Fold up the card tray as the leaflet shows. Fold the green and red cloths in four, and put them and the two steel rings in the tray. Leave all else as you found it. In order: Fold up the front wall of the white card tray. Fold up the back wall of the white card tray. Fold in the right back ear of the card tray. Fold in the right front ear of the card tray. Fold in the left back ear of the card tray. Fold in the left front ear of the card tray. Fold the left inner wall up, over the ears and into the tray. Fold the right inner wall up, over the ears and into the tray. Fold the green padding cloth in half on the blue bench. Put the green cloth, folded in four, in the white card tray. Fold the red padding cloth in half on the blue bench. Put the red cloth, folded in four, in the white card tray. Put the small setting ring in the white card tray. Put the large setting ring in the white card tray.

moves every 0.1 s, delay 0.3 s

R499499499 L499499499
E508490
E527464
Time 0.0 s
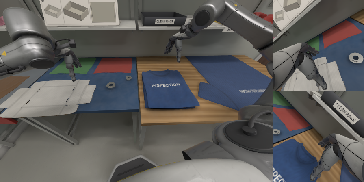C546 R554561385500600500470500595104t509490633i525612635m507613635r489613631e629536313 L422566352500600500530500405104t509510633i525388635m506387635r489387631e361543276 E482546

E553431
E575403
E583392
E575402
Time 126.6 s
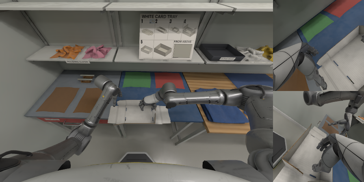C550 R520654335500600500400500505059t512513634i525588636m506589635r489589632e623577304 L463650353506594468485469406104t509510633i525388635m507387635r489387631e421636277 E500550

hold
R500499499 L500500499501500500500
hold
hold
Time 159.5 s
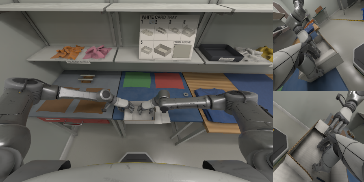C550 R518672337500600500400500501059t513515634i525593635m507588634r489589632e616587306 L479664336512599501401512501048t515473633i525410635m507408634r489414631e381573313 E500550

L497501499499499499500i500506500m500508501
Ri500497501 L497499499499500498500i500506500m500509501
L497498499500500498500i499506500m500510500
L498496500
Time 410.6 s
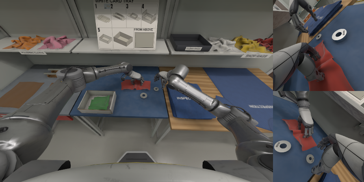C550 R546632380497600506459493591075t511506634i525596635m507597635r489596632e616604291 L502652399504599514400503500051t513483634i525416635m506416635r489416631e422575331 E500550

Lt500497500r500505500
Lt501485496i499511497m500506498r500507500
Lt502474492i498518495m500510497r500507500
Lt502473491i498517495m500510497
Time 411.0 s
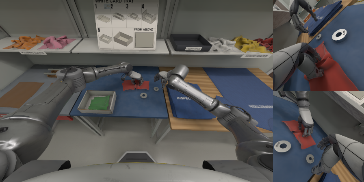C550 R546632380497600506459493591075t511506634i525596635m507597635r489596632e616604291 L502652399504599514400504500032t515473634i525425635m506425635r489425631e422575331 E500550

Lt500485495i499510498r500504500
Lt499497500i500504500m500503500r500504500
Lt498502501i500502500m500501501r500504500
Lt498504502i501501500m500501501r500505500
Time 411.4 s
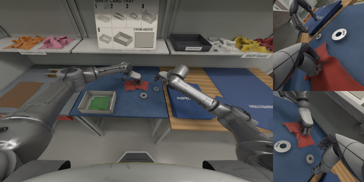C550 R546632380497600506459493591075t511506634i525596635m507597635r489596632e616604291 L502652399503599514400503500002t518455629i523438632m506435633r489433631e422575331 E500550

Lt498505502i501500501m500501501
Lt498506502i501499501r500503500
Lr500502500
Lt499504501i500499501
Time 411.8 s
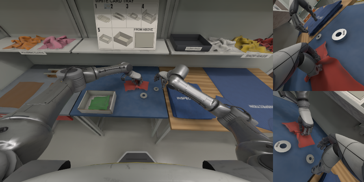C550 R546632380497600506459493591075t511506634i525597635m507597635r489596632e616604291 L502652399504599514400503500005t517458631i524439633m506436634r489438631e422575331 E500550

Lt499503501i500498501
Lt499503501m500500501
hold
Lr500501500
hold
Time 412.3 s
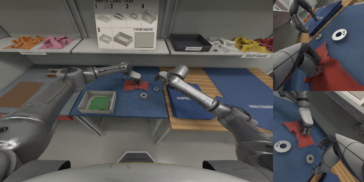C550 R546632380497600506459493591075t511506634i525596635m507597635r489596632e616604291 L502652399504599514400504500011t516465633i524439634m506436635r489440631e422575331 E500550

hold
Lt500495499i500501500m500502499
Lt501484495i499507498m500505498
Lt503474490i498513495m500508496
Lt503474489i498514495m500508497r500501500
Lt502477490i498513495m500507497
Lt502477490r500502500
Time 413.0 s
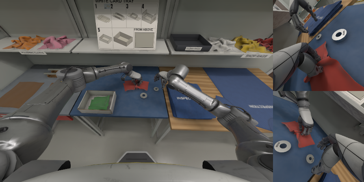C550 R546632380497600506459493591075t511506634i525596635m507597635r489596632e616604291 L502652399504599514400504500006t517461633i524440634m506438634r489441631e422575331 E500550

Lt502475489i498515494m500508497r500502500
Lt502475489r500502500
Lt502475489i499516494m499509497r500502500
Lt503474488i499517493r500502500
Lt503474488m499509496r500502500
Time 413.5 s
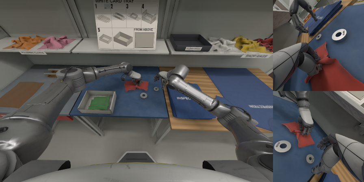C550 R546632380497600506459493591075t511506634i525596635m507597635r489596632e616604291 L502652399504599514400504501000t517458632i523441634m507441634r489443631e422575331 E500550

Lt503473488m500510496
Lt503473488
Lt503473488r500501500
Lt503473488i496517493m499511495r500502500
Lt503473488
Lt503472488
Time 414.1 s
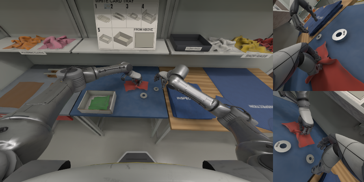C550 R546632380497600506459493591075t511506634i525597635m507597635r489596632e616604291 L502652399504599514400504500000t517458633i526442635m507441636r489446631e422575331 E500550

Lt503472487m499511495
Lt503471487i494516493m499512495r500501500
Lt503471487
Lt503471487
Lt503471486m500512494
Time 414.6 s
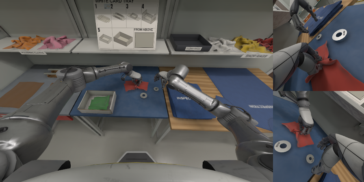C550 R546632380497600506459493591075t511506634i525596635m507597635r489596632e616604291 L502652399504599514400504500000t517457633i528444635m506441636r489447632e422574331 E500550

Lt503471486
Lt503471486
L499500499t503471486
L499492498t503471486
L498483497501500499500t503471486
L498477496501500498500t503471486i491515493
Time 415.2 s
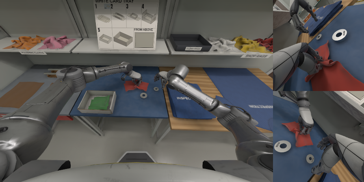C550 R546632380497600506459493591075t511506634i525596635m507597635r489596632e616604291 L502652399504599514400504500000t517457633i530445635m506442636r489448632e422574331 E500550

L498476495500500498500t503471486
L498477496t503471486i493518492
L499478496499500498500t503471487i500522491
L498478496499500497500t503471486i500522490
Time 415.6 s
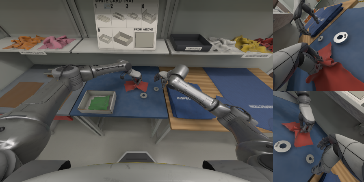C550 R546632380497600506459493591075t511506634i525597635m507597635r489596632e616604291 L501646398505599514400505500000t517457633i528444635m506442636r489448632e418572331 E500550

L497477494499501497500t503471487
L496477493499501497500t503471486e492490500
L496478493498500497500t503471486i494520491m500511495
L496478494498500497500t503471486
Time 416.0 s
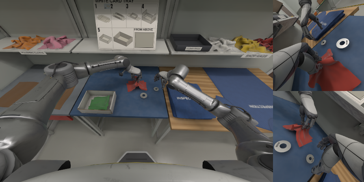C550 R546632380497600506459493591075t511506634i525597635m507597635r489596632e616604291 L501637397508599514400508500000t518456633i526443636m506444636r489448632e414568331 E500550

L497479494498500497500t503471486
L497478493499500497500t503471486m498512494
L496478493499500497500t503471486
L496478494498501497500t503471486
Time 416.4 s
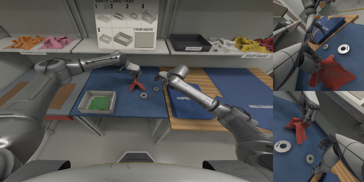C550 R546632380497600506459493591075t511506634i525597635m507597635r489596632e616604291 L500629395511599512401511500000t518456633i528443636m507443636r489448632e409563330 E500550

L497480494498501497500t503471486
L498487496t503471486e498493500
Lt503471486e501495501
Lt503471486
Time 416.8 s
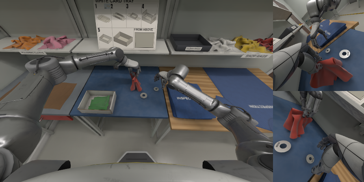C550 R546632380497600506459493591075t511506634i525597635m507597635r489596632e617604291 L499620393515598510401515500000t518456633i528444636m506444636r489448632e405560329 E500550

Lt503471486
L500499498t503471486
Lt503471486
Lt503471486
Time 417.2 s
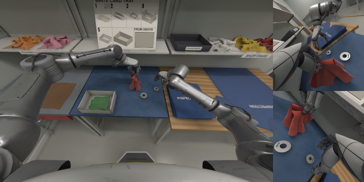C550 R546632380497600506459493591075t511506634i525596635m507597635r489596632e617604291 L498615392517598509402517501000t518456633i528444636m505444636r489448632e403557329 E500550

Lt503471486
Lt503471486
Lt503471486
Lt503471486
Lt503471486
Lt503471486
L499499498t503471486
L494497489499500499500t503471486
L489494478499501497500t503471486
L485493472498501496500t503471486
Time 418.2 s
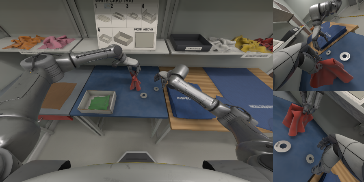C550 R546632380497600506459493591075t511506634i525597635m507597635r489596632e617604291 L498615392517598509402517501000t518456633i528444636m505444636r489448632e403558329 E500550

L484492471498501495500t503471486
L484493471498501495500t503471486
L485494472497502496500t503471486
L485495472497502496500t503471486
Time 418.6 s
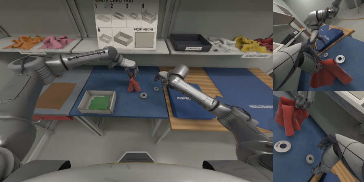C550 R546632380497600506459493591075t511506634i525597635m507597635r489596632e617604291 L494613383521597507402521501000t518456633i528444636m505444636r489448632e396557325 E500550

L484497471498501496500t503471486e477500483
L484499471498501496500t503471486
L484500471498502496500t503471486
L484501471498502496500t503471486
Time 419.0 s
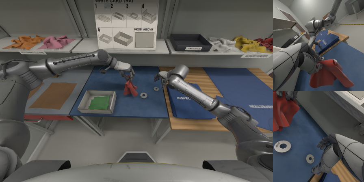C550 R546632380497600506459493591075t511506634i525597635m507597635r489596632e617604291 L489611373527596504404527502000t518456633i528444636m505444636r489448632e384558318 E500550

L484501471498502496500t503471486
L483501472498502496500t503471486
L482503473498502496500t503471486e482504479
L481507476t503471486e484503480
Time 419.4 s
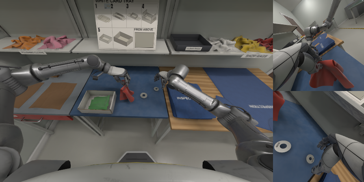C550 R546632380497600506459493591075t511506634i525597635m507597635r489596632e617604291 L481612359533594501406533504000t518456633i529444636m505444636r489448632e374559310 E500550

L480511480t503471486e486502482
L486509487t503471486
L495503495499500500500t503471486
L500499499t503471486
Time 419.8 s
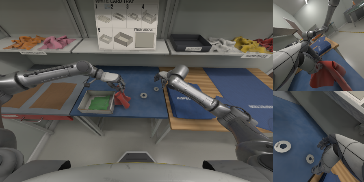C550 R546632380497600506459493591075t511506634i525596635m507597635r489596632e617604291 L473614348537593499407537505000t518456633i529444636m505444636r489448632e366560300 E500550

L501499499t503471486
Lt503471486
Lt503471486
Lt503471486
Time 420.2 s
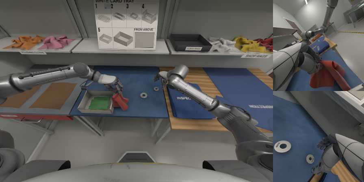C550 R546632380497600506459493591075t511506634i525596635m507597635r489596632e617604292 L471616346537593498407537504000t518456633i529444636m505444636r489448632e363560297 E500550

Lt503471486
Lt503471486
Lt503471486
Lt503471486
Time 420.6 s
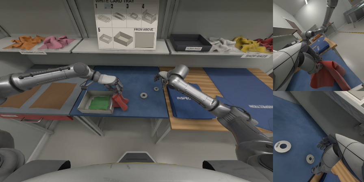C550 R546632380497600506459493591075t511506634i525596635m507597635r489596632e617604292 L471616346537593498407537504000t518456633i529444636m505444636r489448632e363560297 E500550

Lt503471486
Lt503471486
Lt503471486
Lt503471486
Lt503471486
Lt503471486
L498500499t503471486
L493503499t503471486
L487506499t503471486
L485508499t503471486
L484508500t503471486
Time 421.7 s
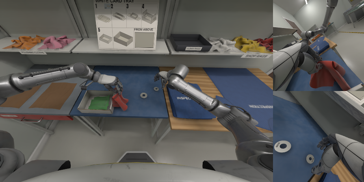C550 R546632380497600506459493591075t511506634i525596635m507597635r489596632e617604291 L470616346537593498407537505000t518456633i529444636m505444636r489448632e363560297 E500550

L484507500t503471486
L484506500t503471486
L485505499t503471486
L485505499t503471486
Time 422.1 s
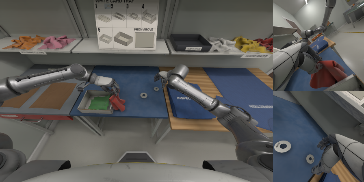C550 R546632380497600506459493591075t511506634i525597635m507597635r489596632e617604292 L463619347537593498407538504000t518456633i529444636m505444636r489448632e361562293 E500550

L484506499t503471486
L484505499t503471486
L484505499t503471486e498500496
L484506499500500501500t503471486e498500496
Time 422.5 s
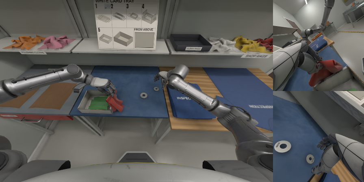C550 R546632380497600506459493591075t511506634i525596635m507597635r489596632e617604292 L457622347537593498407538504000t518456633i529444636m505444636r489448632e359563290 E500550

L485507500500500502500t503471486e499500498
L485507500t503471486
L485506499500500502500t503471486
L487505499t503471486
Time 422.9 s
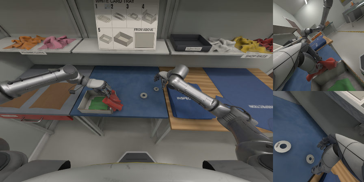C550 R546632380497600506459493591075t511506634i525596635m507597635r489596632e617604292 L449625347537593498407537504000t518456633i529444636m505444636r489448632e357563286 E500550

L492502499t503471486
L498500499t503471486
Lt503471486
Lt503471486
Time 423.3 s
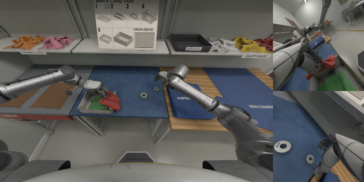C550 R546632380497600506459493591075t511506634i525597635m507597635r489596632e617604291 L444628347535594499406535504000t518456633i529444636m505444636r489448632e356563284 E500550

Lt503471486
Lt503471486
Lt503471486
L501499499t503471486
Lt503471486
Lt503471486
Lt503471486
Lt503471486
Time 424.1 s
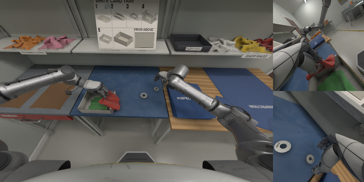C550 R546632380498600506459493591075t511506634i525597635m507597635r489596632e617604292 L443628347535594498406535504000t518456633i529444636m505444636r489448632e356563284 E500550

L496502499t503471486
L490505500500500501500t503471486
L486507500500500502500t503471486
L485507499500500503500t503471486
L486507499500500504500t503471486
L486507499501500505500t503471486
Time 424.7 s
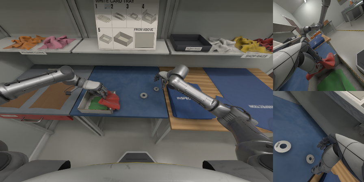C550 R546632380497600506459493591075t511506634i525597635m507597635r489596632e617604292 L441629347534594498406535504000t518456633i529444636m505444636r489448632e355564283 E500550

L486508499501500505500t503471486
L486508499500500504500t503471486e500497501
L487508499500500504500t503471486
L487508500500500505500t503471486
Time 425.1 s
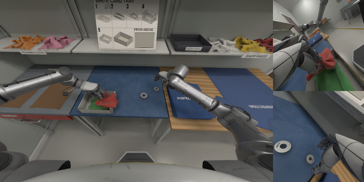C550 R546632380498600506459493591075t511506634i525596635m507597635r489596632e617604292 L435633347530596499405530504000t518456633i529444636m505444636r489448632e355563282 E500550

L487508500500500506500t503471486
L487508499500500506500t503471486
L488508499501500506500t503471486
L488509499501500506500t503471486
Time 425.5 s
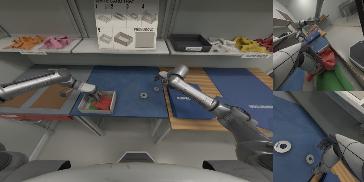C550 R546632380498600506459493591075t511506634i525597635m507597635r489596632e617604292 L428637348524597499403524504000t518456633i529444636m505444636r489448632e354562281 E500550

L488509499500500506500t503471486
L489510499500500507500t503471486
L493507500t503471486
L498502499501500502500t503471486
